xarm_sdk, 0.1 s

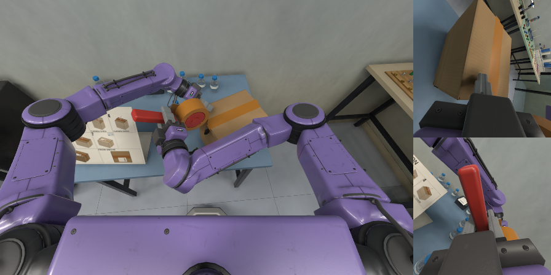R 422 135 367, 93 36 -9, 29 -55 78, 26. L 551 -11 248, -17 -77 -62, -69 -35 63, 0. Base. Head 0 60. Camera 115 1 757, 50 0 -87, 0 -100 0
right.set_servo_cartesian([421.7, 135.3, 366.8, 96.6, -37.9, 106.8])
right.set_gripper_position(238)
left.set_servo_cartesian([551.4, -10.9, 247.8, 134.4, -28.3, -37.2])
left.set_gripper_position(0)
base.move(0.0, 0.0, 0.0)
head.move(0.0, 60.1)

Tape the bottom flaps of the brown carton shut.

right.set_servo_cartesian([426.8, 126.4, 342.6, 96.4, -36.9, 106.7])
right.set_gripper_position(107)
left.set_servo_cartesian([551.4, -11.1, 243.2, 134.9, -28.0, -37.6])
